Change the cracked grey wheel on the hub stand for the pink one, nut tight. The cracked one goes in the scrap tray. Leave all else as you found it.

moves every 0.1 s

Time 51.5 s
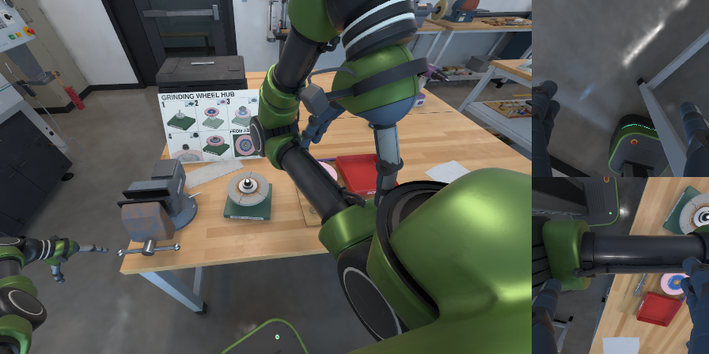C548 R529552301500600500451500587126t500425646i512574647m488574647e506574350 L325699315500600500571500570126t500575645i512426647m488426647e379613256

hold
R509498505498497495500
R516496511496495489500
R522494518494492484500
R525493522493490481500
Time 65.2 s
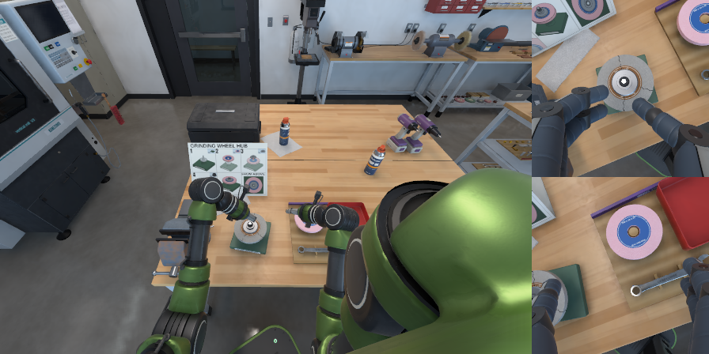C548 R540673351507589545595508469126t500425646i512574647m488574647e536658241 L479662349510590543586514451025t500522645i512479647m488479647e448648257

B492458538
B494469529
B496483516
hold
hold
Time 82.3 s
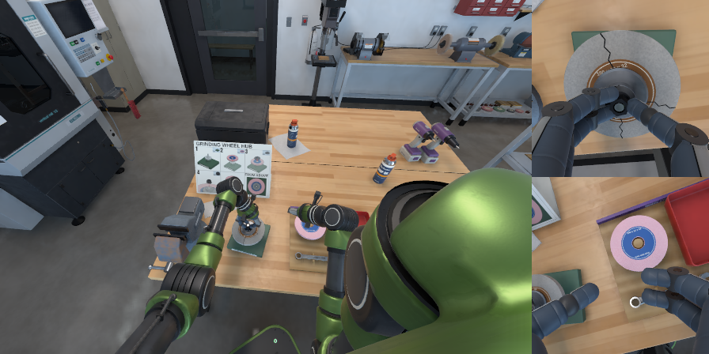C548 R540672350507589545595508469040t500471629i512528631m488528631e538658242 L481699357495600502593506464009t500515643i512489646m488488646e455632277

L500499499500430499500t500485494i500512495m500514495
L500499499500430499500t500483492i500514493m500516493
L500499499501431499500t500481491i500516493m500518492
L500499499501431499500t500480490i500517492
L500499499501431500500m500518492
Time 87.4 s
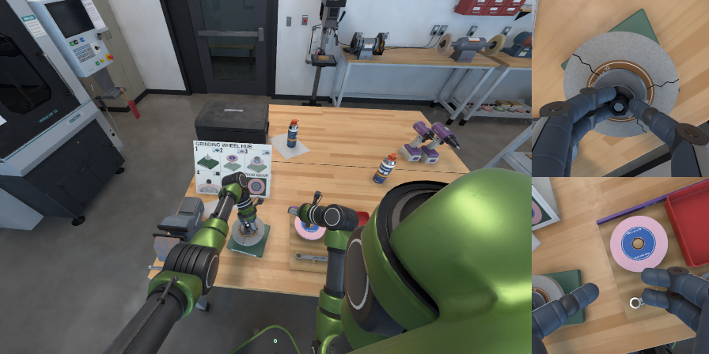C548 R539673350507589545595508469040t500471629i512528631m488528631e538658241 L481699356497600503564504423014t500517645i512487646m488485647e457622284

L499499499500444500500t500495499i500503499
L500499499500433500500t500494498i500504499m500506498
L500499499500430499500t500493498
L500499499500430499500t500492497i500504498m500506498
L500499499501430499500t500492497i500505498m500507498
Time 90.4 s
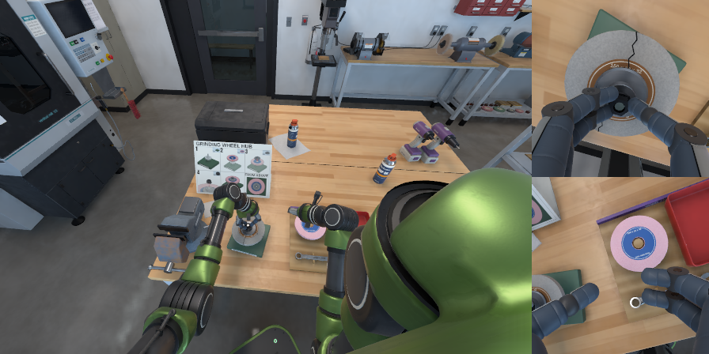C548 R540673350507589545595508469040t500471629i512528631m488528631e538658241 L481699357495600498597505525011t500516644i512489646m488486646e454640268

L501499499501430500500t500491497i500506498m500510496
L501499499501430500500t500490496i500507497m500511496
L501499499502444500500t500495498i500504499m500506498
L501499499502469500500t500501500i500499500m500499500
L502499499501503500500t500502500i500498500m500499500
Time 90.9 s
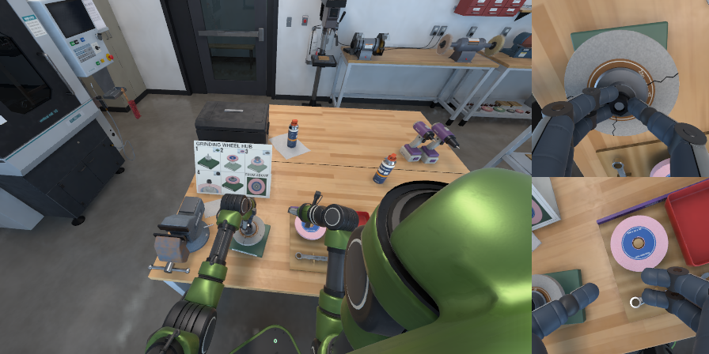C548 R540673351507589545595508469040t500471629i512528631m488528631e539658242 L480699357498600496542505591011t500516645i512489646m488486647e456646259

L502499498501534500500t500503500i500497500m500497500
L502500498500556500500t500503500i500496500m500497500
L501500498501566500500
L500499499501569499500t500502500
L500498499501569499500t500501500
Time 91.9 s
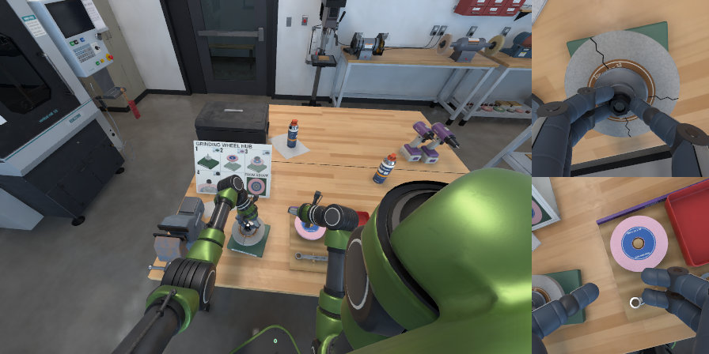C548 R540673350507589545595508469040t500471629i512528631m488528631e538658242 L481699357496600503586505449018t500519645i512484647m488484647e456627281

L500498496499535500500t500496498i500502498m500503498
Lt500495498i500502499m500504498
Lt500493497i500505498m500507497
Li500506499m500508498
Lt500494498m500509497
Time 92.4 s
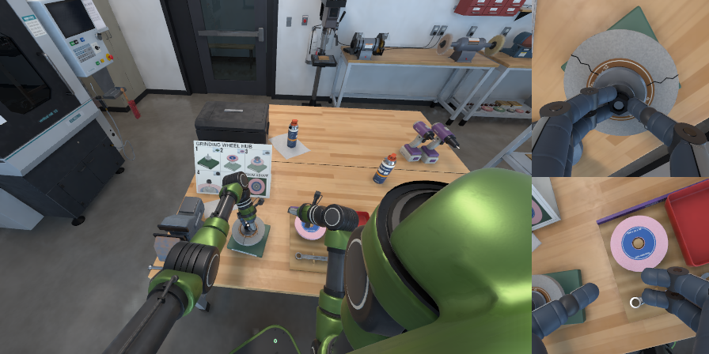C548 R540673350507589545595508469040t500471629i512528631m488528631e538658241 L481699356497600504558504419011t500515644i512488646m488486647e458621286

L500499499500498500500t500494498i500506498m500509497
L500499499500495500500t500493498i500507498m500510497
L500499499500482500500t500492497i500507497m500510496
L500499499501462500500t500491497i500507497m500511496
L500500499501444500500
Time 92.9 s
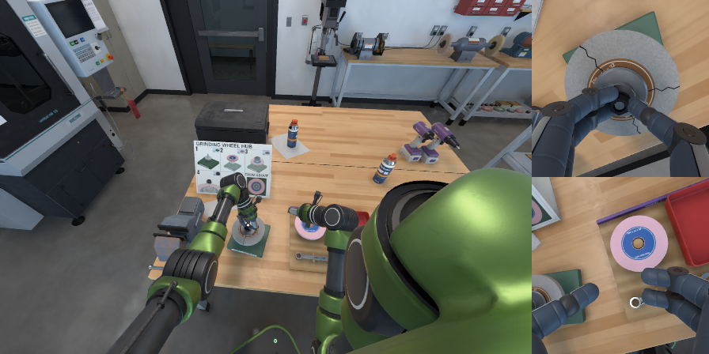C548 R540673350507589545595508469040t500471629i512528631m488528631e538658241 L481699357496600503578505438010t500515644i512489646m488487647e457624283

L500499499501434499500t500489496i500508497m500511496
L500499499500431499500
L500499500500430499500t500488495i500509496m500512495
L500499500500430499500
L500499500501431500500t500487494i500511495m500514494
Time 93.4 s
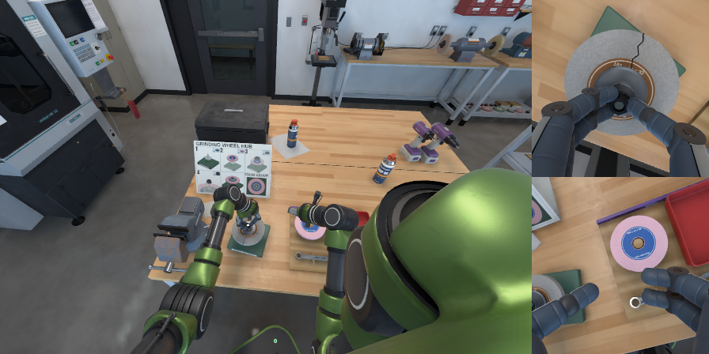C548 R540673351507589545595508469040t500471629i512528631m488528631e538658242 L481699357496600498593505536010t500515644i512489646m488487647e454640268

L500499499501431500500
L500499499501431500500t500485494i500512495m500515494
L500499500501445499500t500493497i500506497m500508497
Lt500500501i500500501m500499500
L501499499501503500500t500502500i500499500m500498500
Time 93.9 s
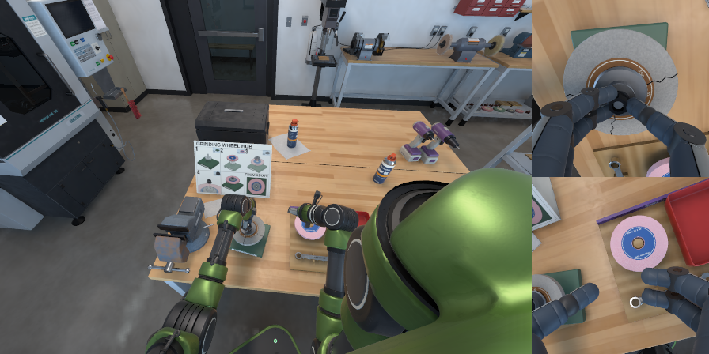C548 R540673351507589545595508469040t500471629i512528631m488528631e538658242 L481698358499600496541504591011t500515644i512488647m488485647e456646259

L501499498500534500500t500503500i500497500m500498500
L501500497500556500500t500504500i500497500m500497500
L501500498500566500500t500503500i500497500
L501500498500569499500t500502500
L500499498500570499500
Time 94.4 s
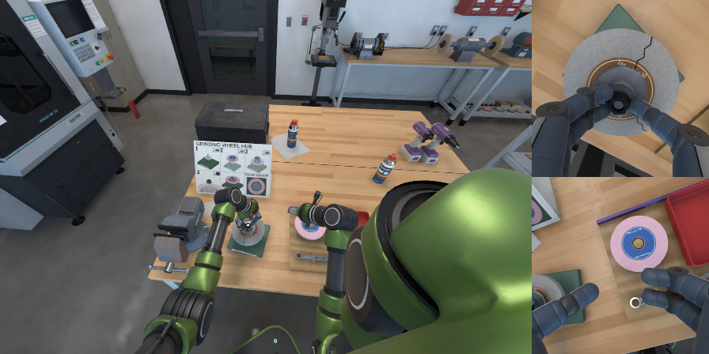C548 R540673351507589545595508469040t500471629i512528631m488528631e538658242 L481699357495600498595505530019t500519644i512483647m488482647e454642265

L500498498500570499500t500498500i500499499
L500498498500570499500i500500499
L500498498500569499500t500498501i500505500m500506499
L499498498500569499500t500498501i500504500
L500498496499557499500t500502501i500504501
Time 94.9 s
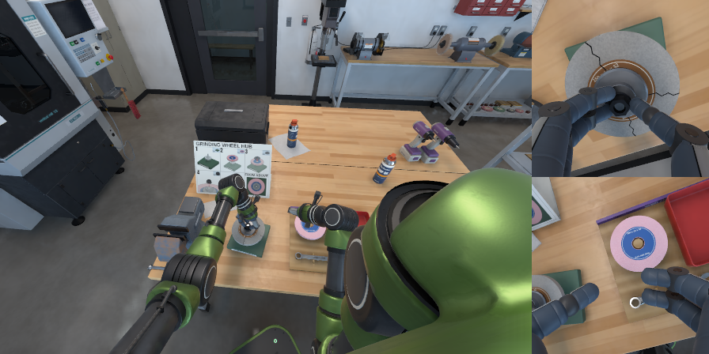C548 R540673350507589545595508469040t500471629i512528631m488528631e538658242 L481699357497600504574505433015t500518646i512487646m488486647e456627281

L500498496499535500500t500496498i500502499
Lt500494498m500502499
L500499498t500493498i500504498m500505498
Lt500494499i500505498m500506498
Li500506498
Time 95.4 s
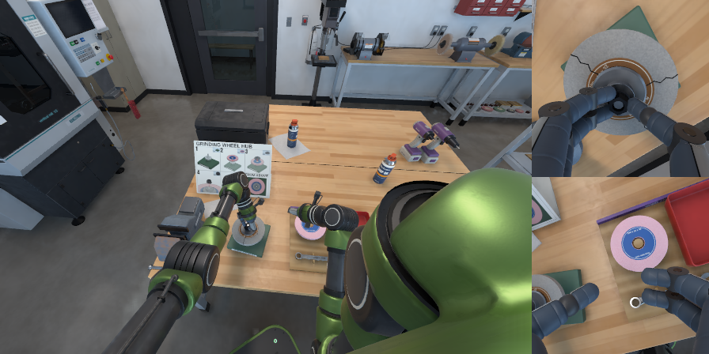C548 R540673350507589545595508469040t500471629i512528631m488528631e538658241 L481699356497600503558504419011t500515645i512487646m488486646e458620286

Lm500506498
Lm500507497
Lt500495498
L500499499501497500500m500507498
L500499499501491500500
L500499499501472500500t500494498i500506498m500507498
L500499500500452500500t500493497m500508497
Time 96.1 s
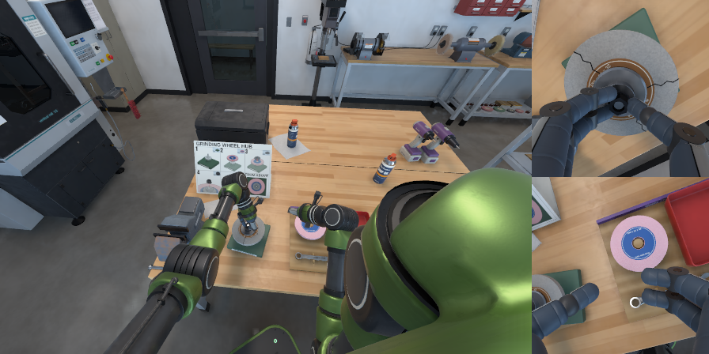C548 R540673350507589545595508469040t500471629i512528631m488528631e538658242 L481699357497600503564505423011t500515645i512488646m488486647e458623284

L500499500500437499500t500492497i500506498
L500499500500432499500t500491497m500509497
L500499500501431499500t500490496i500507497m500509496
L500499500501431500500m500510496
L500499499500431500500
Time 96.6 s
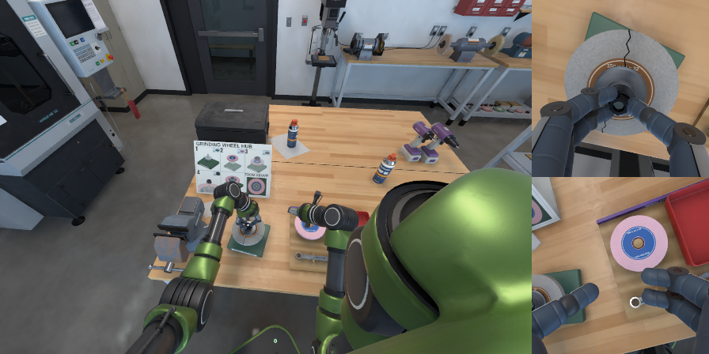C548 R540673351507589545595508469040t500471629i512528631m488528631e539658242 L481698357495600499599505516010t500515644i512488646m488487646e454639269

L500499499500431499500t500491497m500509497
L500499499501431499500
L500499499501435499500t500494498i500505498m500507498
L500499499501457500500t500498499i500502499m500502499
L500499499501484500500t500503501i500503501m500499500
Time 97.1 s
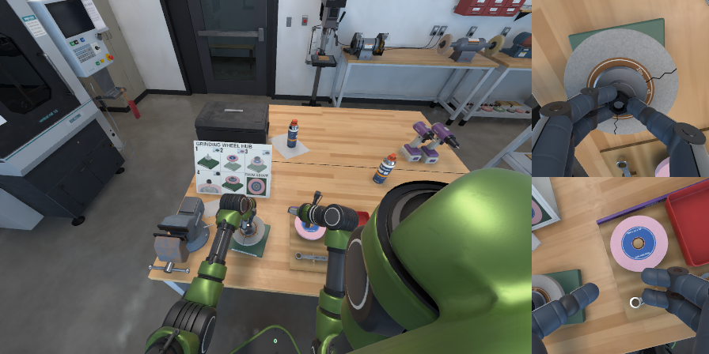C548 R540673351507589545595508469040t500471629i512528631m488528631e538658242 L481698358499600496544504589011t500515644i512488646m488487647e456646259

L501499499501514500500t500499500i500502500m500503499
L501500498500532500500t500494498i500505498m500507498
L501500499500527500500t500491497i500506497m500509497
L500500499500511500500t500493498m500507498
L500499499500492500500t500494498i500505498
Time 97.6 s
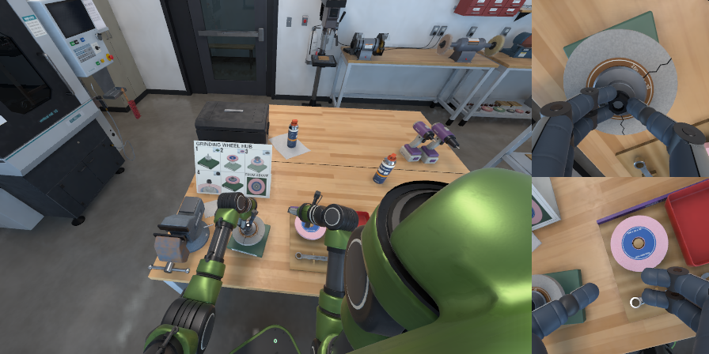C548 R540673351507589545595508469040t500471629i512528631m488528631e539658242 L481698358497600497565504576010t500514644i512487646m488487647e455645261

L500499499500480500500t500494498i500506498
L500499499500479500500t500493497i500507497m500508497
L500498499500484500500t500492497m500509496
L501497498500490500500i500507497m500510496
L501495498500492500500
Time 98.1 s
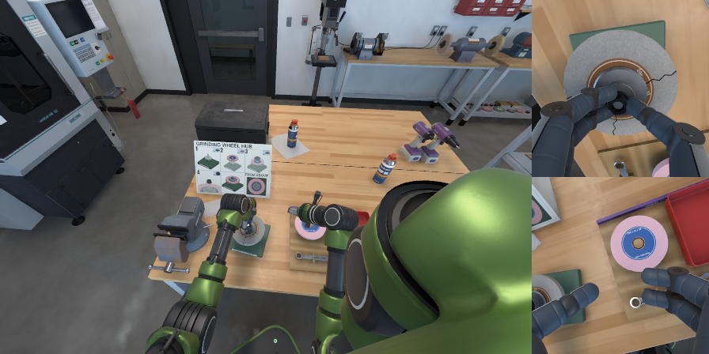C548 R540673351507589545595508469040t500471629i512528631m488528631e539658242 L481698358498600496547505588010t500514644i512488646m488486647e456646259

L501493498501494500500
L501489498501495500500
L500480498
L497471498501499500500
L487461501504502500500
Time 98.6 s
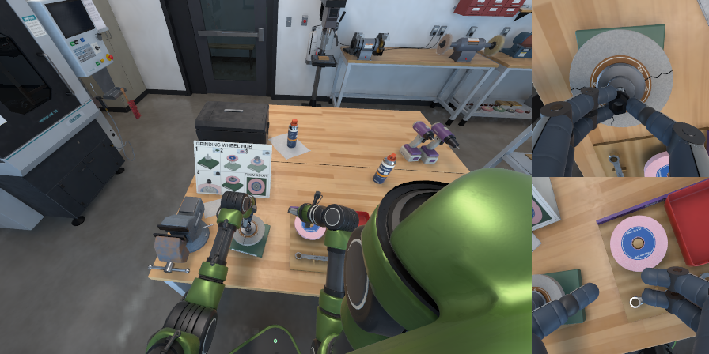C548 R540673350507589545595508469040t500471629i512528631m488528631e538658242 L480693358498600497540504591010t500514644i512488646m488487647e456646259

R497500500 L474454504507505501500
R489503501498501500500 L458457506512509502500
R478506501494502501500 L446465507516511502500
R464511503490503502500 L439474507518512503500
R452515505487504503500 L437477508519513503500
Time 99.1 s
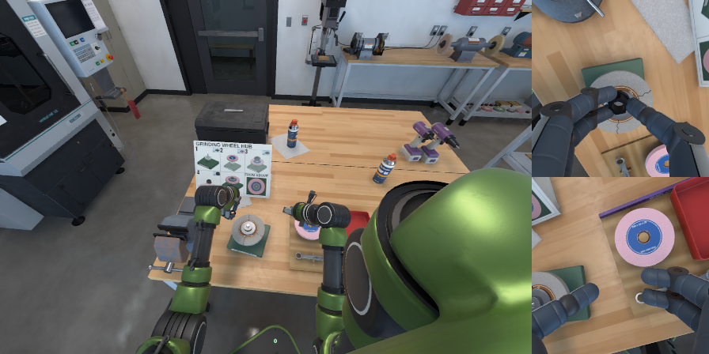C548 R533675351507592539594507467040t500471629i512528631m488528631e541659244 L463676361497599515552489585010t500514644i512488646m488487647e449649255

R444519506485504504500 L437480508519513503500
R441520507485504504500 L441481508519512503500
R440521507484504504500 L451485507516510502500
R439521507484505504500 L463488505512508502500
R439521506484505504500 L479493502
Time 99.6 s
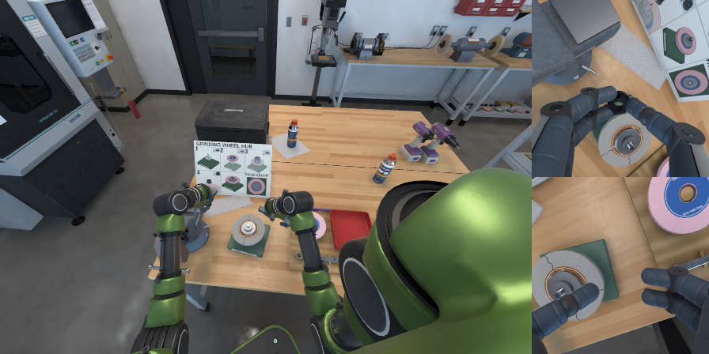C548 R508684354504599516591503459040t500471629i512528631m488528631e544661260 L440669365498592540566471570010t500514644i512488646m488487647e441652250

R440522506486505504500 L491496500
R444523506489503503500
R449525504492502502500
R459522503
R471517501
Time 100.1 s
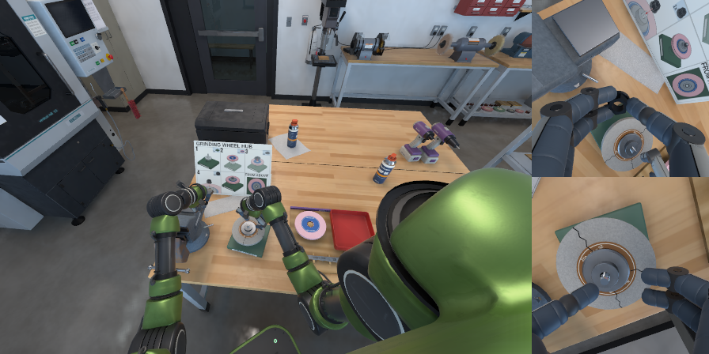C548 R485695356502600500589498455040t500471629i512528631m488528631e537660274 L438668365498591542567470568010t500514644i512488646m488487647e440652249

R484509500
R493504499500500501500 L500499498
hold
hold
hold
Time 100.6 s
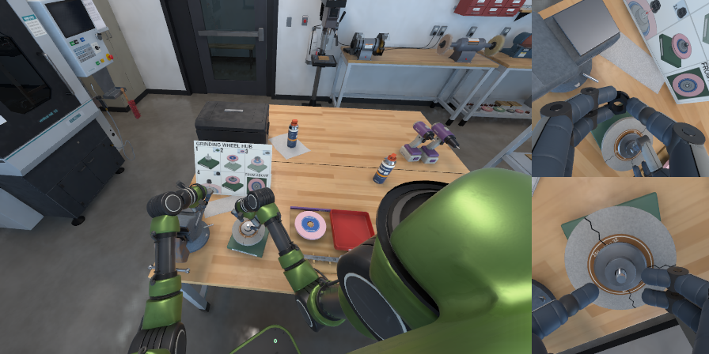C548 R481697357501600499589499455040t500471629i512528631m488528631e536660275 L438668365498591542567470568010t500514644i512488646m488487647e440652249

hold
hold
R501499499 L500499499
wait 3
R501506498 L500500499
R500513498
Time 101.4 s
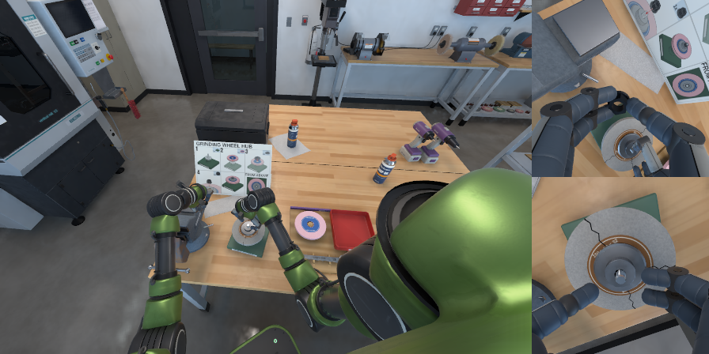C548 R481698357501600499589499455040t500471629i512528631m488528631e536660275 L438668366498591542567470568010t500514644i512488646m488487647e440652249

R500519498
R500519498501500500500
R501517498
R501514498
R500508498
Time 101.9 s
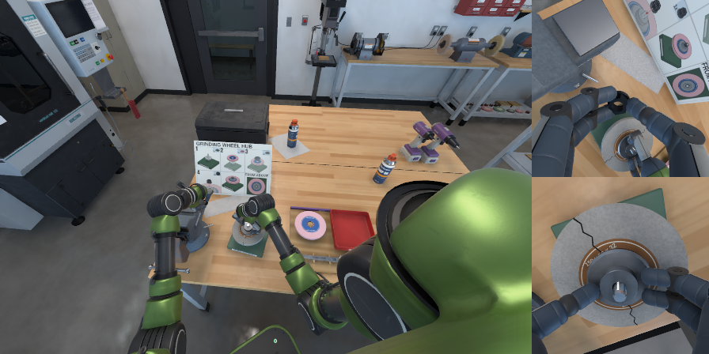C548 R481706357501600500589499455040t500471629i512528631m488528631e537660273 L438668366498591542567470568010t500514644i512488646m488487647e440652249

hold
hold
Rt500504501i500495500m500495500
hold
R501502498t500504501i500495500m500495500
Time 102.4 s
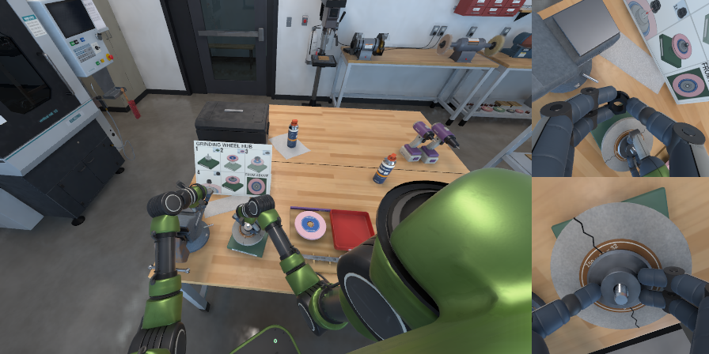C548 R481706357500600501589500455034t500473629i512524631m488524631e538660273 L438668366498591542567470568010t500514644i512488646m488487647e440652249

Rt500499500i500495500m500495500
Rt500501500i500499500m500499500
Rt500505498i500496498m500497498 L501499499
Rt500511496i500494497m500494497
Rt500514494i500492496m500492496
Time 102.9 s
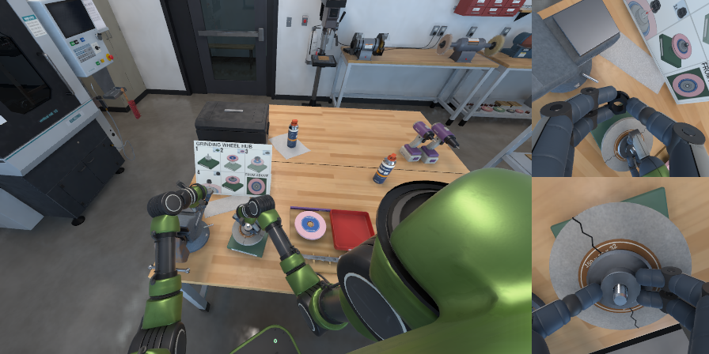C548 R481706357500600501589500455031t500474628i512523631m488522630e538660273 L438668366498591542567470568010t500514644i512488646m488487647e440652250

Rt500512495
R501500499i500491496
R501499499m500492497
R501496499
R500493499
R500487499
R500482499
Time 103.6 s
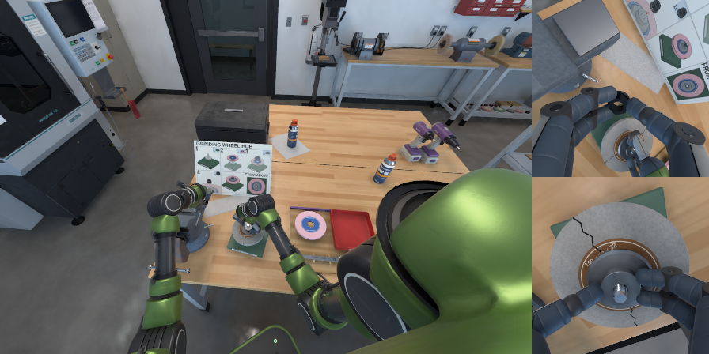C548 R481705356501600500589499455030t500476628i512523630m488522630e538660273 L438668366498591542567470568010t500514644i512488646m488487647e440652249

R501478499
R501477498
R501477499
R500481499
R500488499
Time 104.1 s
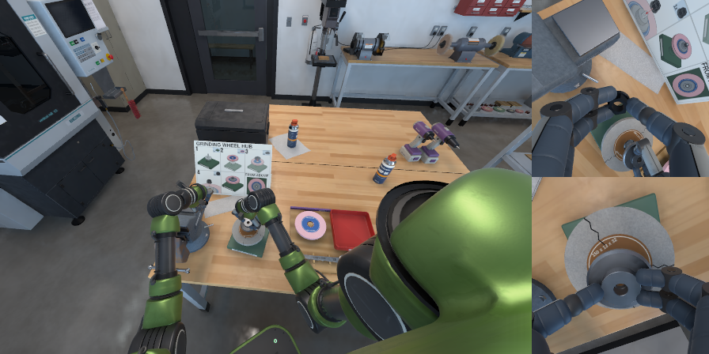C548 R481696357501600500589499455030t500476628i512523630m488522630e537660274 L438668366498591542567470568010t500514644i512488646m488487647e440652249

hold
hold
hold
hold
R509498503
R519498509
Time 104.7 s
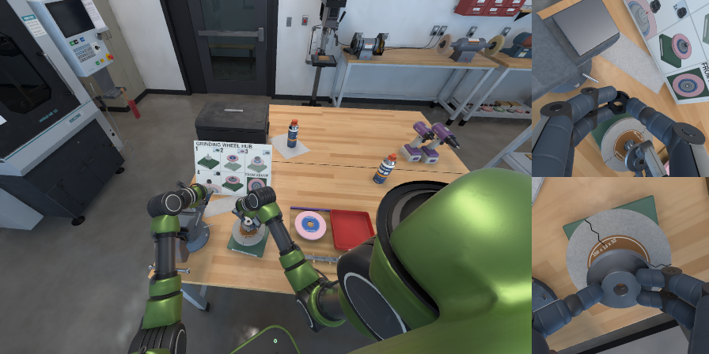C548 R481695357501600500589499455030t500476628i512523630m488522630e537660275 L438668366498591542567470568010t500514644i512488646m488487647e440652249

R533498517500500499500
R543499523
R550502527499500499500
R552507528
R548520525
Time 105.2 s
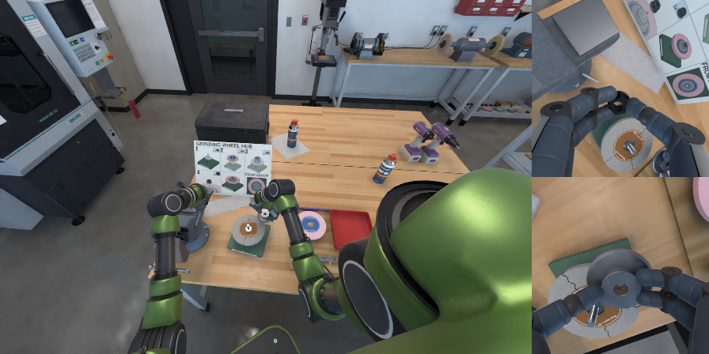C548 R501697368501600499589498455030t500476628i512523630m488522630e538659278 L438668366498591542567470568010t500514644i512488646m488487647e440652249

R541533521500500499500
R531545516
R524551512
R518551508
R514547506t500510496m500491496
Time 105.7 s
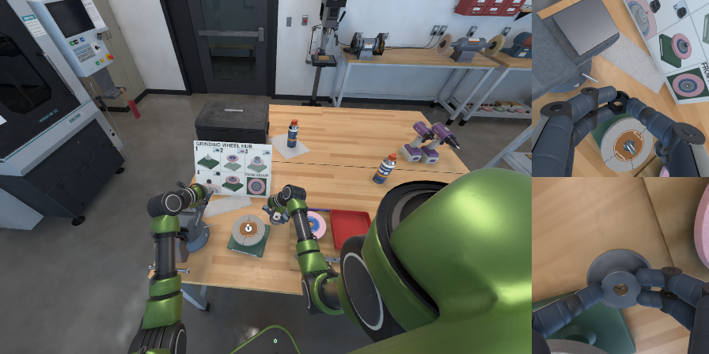C548 R514718375502600498589497455030t500476628i512523630m488522630e540659281 L438668366498591542567470568010t500514644i512488646m488487647e440652249

R510537504
R506527502
R503518500
R501513499
R500507499
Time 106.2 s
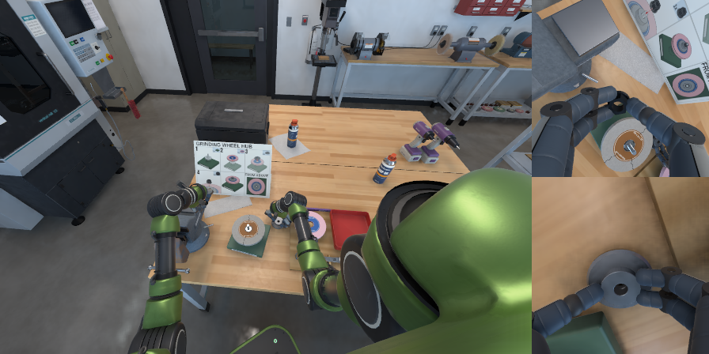C548 R516729376502600499589497455030t500476628i512523630m488522630e540658283 L438668365498591542567470568010t500514644i512488646m488487647e440652249

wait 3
R500499498t500505498i500495498m500495498
Rt500501500i500499500m500499500
Rt500498500i500501500m500502500
Rt500497500i500503500m500503500
Rt500497500i500503500m500503500
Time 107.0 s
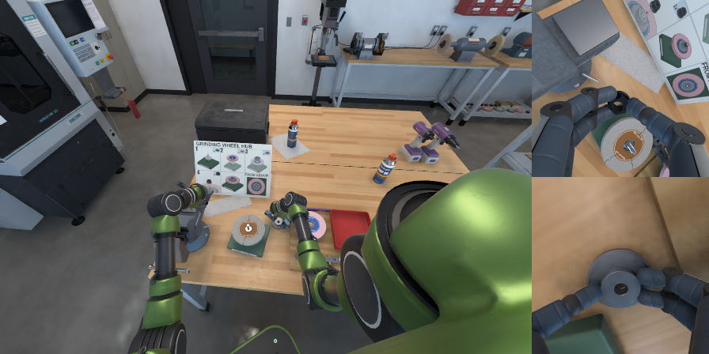C548 R516729376502600499589498455035t500473628i512525631m488524631e540658284 L438668366498591542567470568010t500514644i512488646m488487647e440652249

hold
Rt500498500
hold
R499494499t500494502i500505500m500506500
R499485499t500493503
R499472499500500499500t500491507i500508504m500509504
R500458499499500498500t500496504i500506504
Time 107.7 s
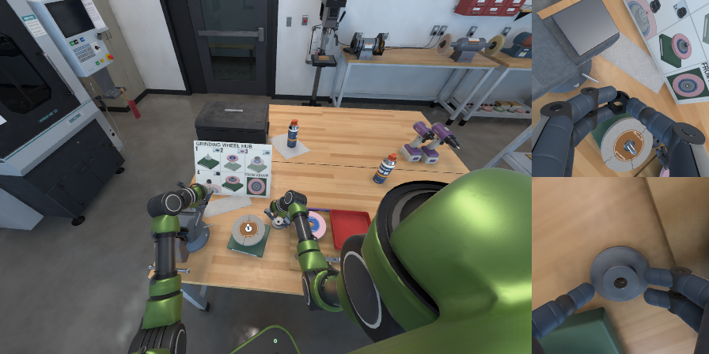C548 R516725376502600499589497455049t500465632i512531632m488531632e540658283 L438668366498591542567470568010t500514644i512488646m488487647e440652249

R500447498t500495507i500508508m500508508
R499441498499500497500t500497505
R494441495499500497500t500494509i500503508m500503508
R484444491498500497500t500495507i500503506m500503506
R472456484t500493506i500505506m500505506
